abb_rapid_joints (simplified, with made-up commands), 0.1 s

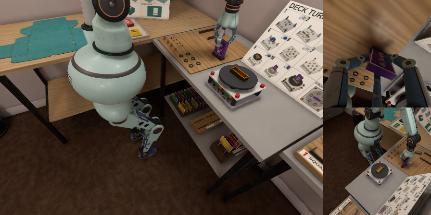R joints 11 29 105 3 38 78, 462 -94 880, 0 0 -100, -2 -100 0, 39, tips 0 -30 147, 23 14 146, -23 13 146. Torso joints 263. Base. Camera -160 -632 1278, 30 56 -77, 89 -45 2
MoveAbsJ [11.2,29.0,104.8,3.0,37.8,77.7], v10, fine, tool0;
g_MoveTo 39.4;
Set_thumb [0.0,-30.0,146.7];
Set_index [23.2,13.7,146.4];
Set_middle [-22.5,13.3,146.4];
Set_torso [262.6];
Set_base [0.0,0.0,0.0];

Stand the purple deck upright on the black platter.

g_MoveTo 33.7;
Set_thumb [0.0,-29.8,146.9];
Set_index [19.2,11.7,146.4];
Set_middle [-18.5,10.3,146.4];
Set_base [-0.1,0.0,0.0];
